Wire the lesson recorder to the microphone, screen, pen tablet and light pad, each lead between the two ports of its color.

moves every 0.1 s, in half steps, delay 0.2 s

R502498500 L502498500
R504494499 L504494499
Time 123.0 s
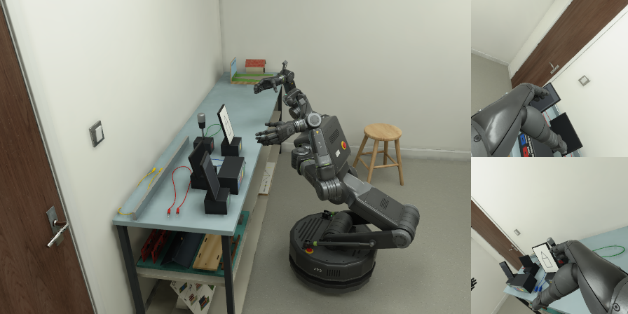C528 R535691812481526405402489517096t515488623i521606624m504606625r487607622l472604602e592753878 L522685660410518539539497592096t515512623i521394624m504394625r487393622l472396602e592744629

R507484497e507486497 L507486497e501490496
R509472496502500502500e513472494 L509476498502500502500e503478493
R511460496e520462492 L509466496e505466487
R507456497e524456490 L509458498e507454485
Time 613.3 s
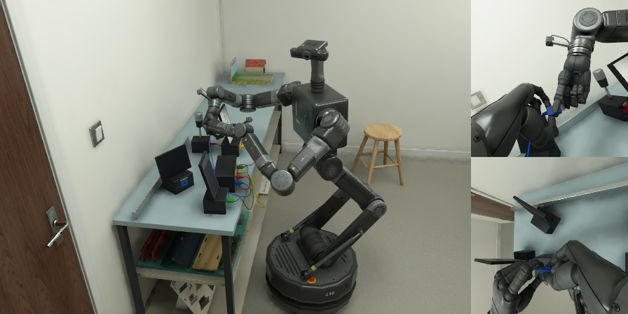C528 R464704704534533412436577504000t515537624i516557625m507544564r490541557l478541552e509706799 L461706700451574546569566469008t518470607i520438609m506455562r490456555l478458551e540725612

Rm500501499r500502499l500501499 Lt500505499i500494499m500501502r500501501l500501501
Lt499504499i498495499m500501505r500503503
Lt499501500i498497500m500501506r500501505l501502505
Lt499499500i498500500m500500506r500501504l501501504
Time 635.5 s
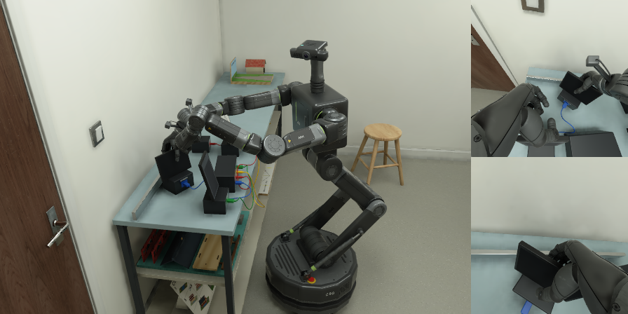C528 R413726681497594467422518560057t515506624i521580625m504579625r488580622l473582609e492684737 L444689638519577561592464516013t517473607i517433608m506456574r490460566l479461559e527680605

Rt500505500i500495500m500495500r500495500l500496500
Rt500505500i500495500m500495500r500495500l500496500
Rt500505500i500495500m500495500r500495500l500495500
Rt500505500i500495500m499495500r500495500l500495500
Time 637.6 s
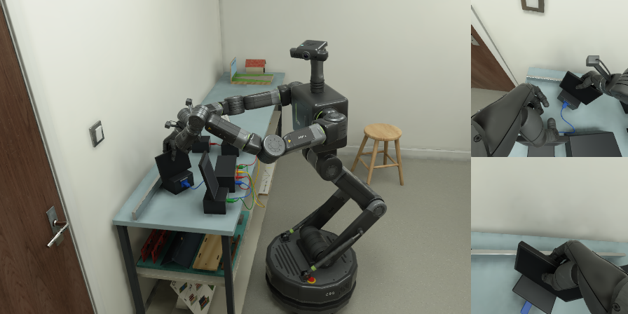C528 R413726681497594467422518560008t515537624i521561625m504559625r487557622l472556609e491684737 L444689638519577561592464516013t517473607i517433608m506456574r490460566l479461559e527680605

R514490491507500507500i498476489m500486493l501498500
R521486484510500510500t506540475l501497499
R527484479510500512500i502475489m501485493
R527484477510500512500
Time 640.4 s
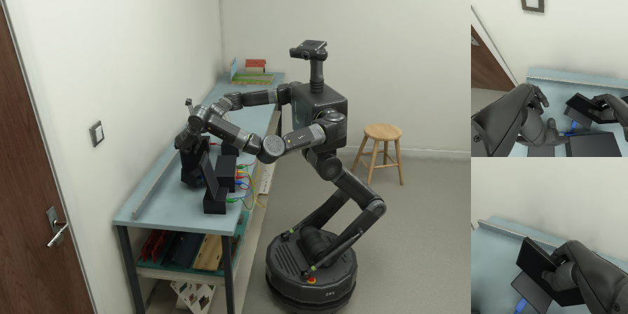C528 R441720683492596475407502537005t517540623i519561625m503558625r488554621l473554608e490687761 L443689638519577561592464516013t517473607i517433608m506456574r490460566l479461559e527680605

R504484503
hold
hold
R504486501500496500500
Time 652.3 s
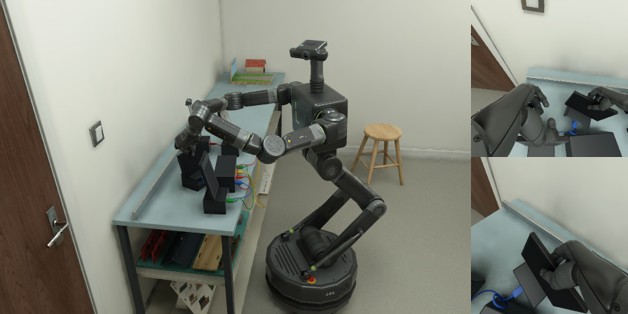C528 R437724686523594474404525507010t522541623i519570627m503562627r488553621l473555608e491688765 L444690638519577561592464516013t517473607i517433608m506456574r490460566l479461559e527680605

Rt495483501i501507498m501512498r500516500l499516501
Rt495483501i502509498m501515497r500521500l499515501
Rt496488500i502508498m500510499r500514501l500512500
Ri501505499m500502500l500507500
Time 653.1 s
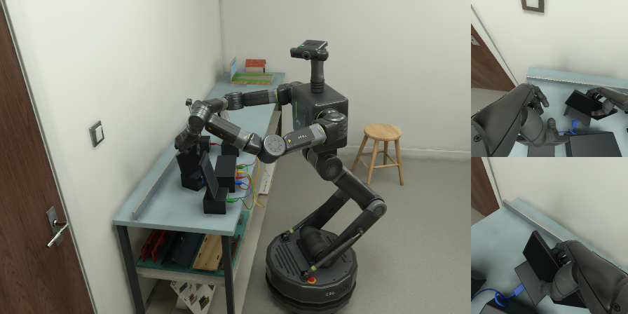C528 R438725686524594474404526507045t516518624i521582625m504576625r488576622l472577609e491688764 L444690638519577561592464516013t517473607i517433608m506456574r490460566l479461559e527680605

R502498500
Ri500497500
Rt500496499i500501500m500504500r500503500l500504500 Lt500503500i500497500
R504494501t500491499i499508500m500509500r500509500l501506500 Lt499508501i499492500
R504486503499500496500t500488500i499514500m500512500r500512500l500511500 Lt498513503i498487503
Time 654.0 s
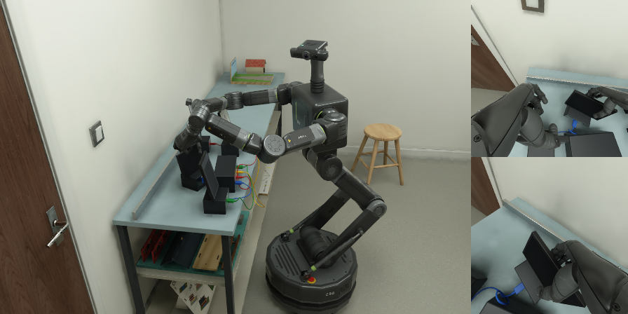C528 R437722687526593474404528507065t515507625i521589625m504587625r488587622l472589609e491687764 L444690638519577561592464516033t515486611i515419613m506456574r490460566l479461559e527680605

R502420509 L513466505t499500501i500498501
R521418508 L523436507t501500500
R531418508e501456506 L531418508
R531420508 L531420508
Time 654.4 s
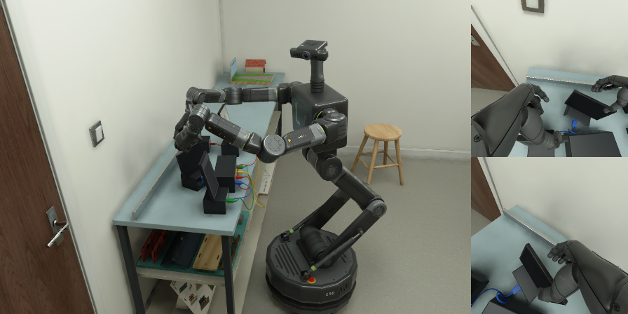C528 R435707689526593474404528507067t515506625i521588625m504588625r488589622l472590609e490679762 L444688638519577561592464516044t513494621i515413622m506456574r490460566l479461559e527679605

R525436507 L525436507
R518454503 L517454505
R510478502 L510476502
R504490501
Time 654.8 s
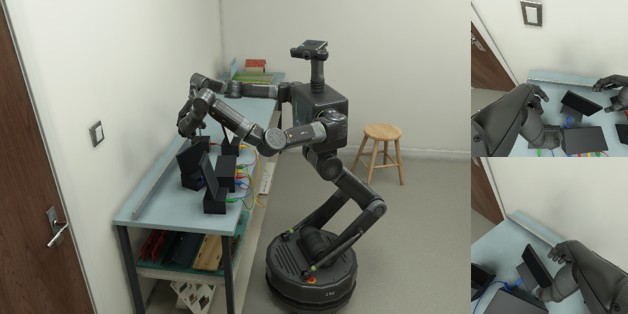C528 R441691690525593474404528507067t515506625i521588625m504588625r488589622l472590609e490671763 L450671640519577561592464516045t515495621i515412622m506456574r490460566l479461559e528671605

hold
hold
hold
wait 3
R500500502
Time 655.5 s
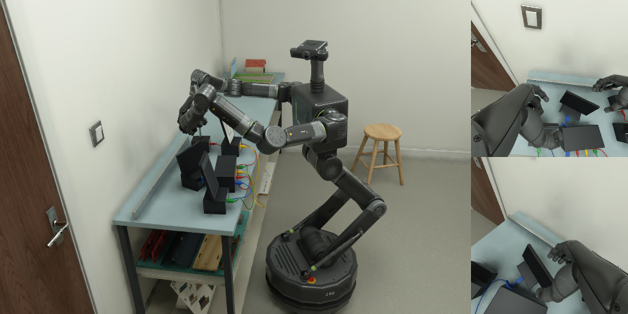C528 R441689690526593474404528507067t515506625i521588625m504588625r488589622l472590609e490670763 L451670640519577561592464516045t515494621i515412622m506456574r490460566l479461559e528670605

hold
hold
hold
R504496501
hold
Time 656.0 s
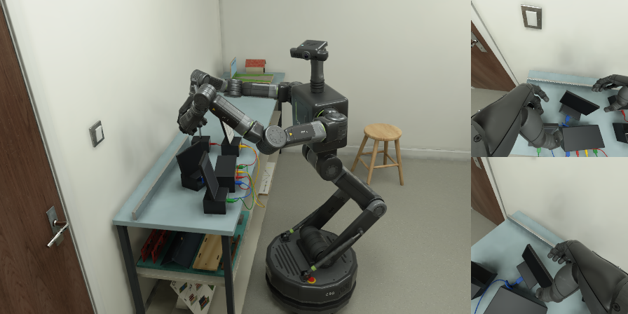C528 R441689690526593474404528507067t515506625i521588625m504588625r488589622l472590609e490670763 L451670640519577561592464516045t515494621i515412622m506456574r490460566l479461559e528670605

hold
hold
hold
hold
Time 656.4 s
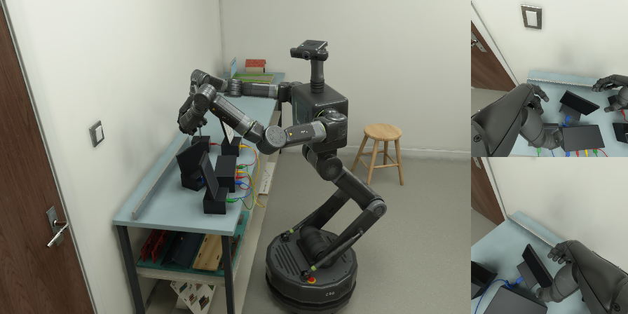C528 R441689690526593474404528507067t515506625i521588625m504588625r488589622l472590609e490670763 L451670640519577561592464516045t515494621i515412622m506456574r490460566l479461559e528670605

hold
hold
hold
hold
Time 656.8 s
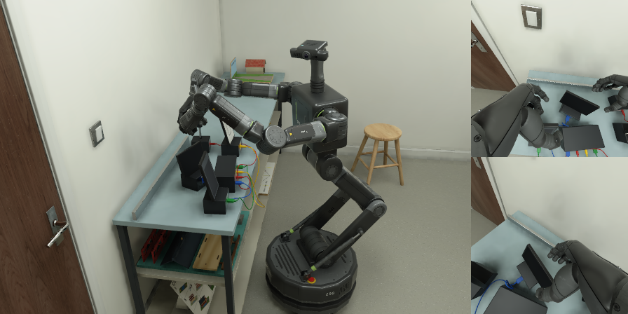C528 R441689690526593474404528507067t515506625i521588625m504588625r488589622l472590609e490670763 L451670640519577561592464516045t515494621i515412622m506456574r490460566l479461559e528670605

done
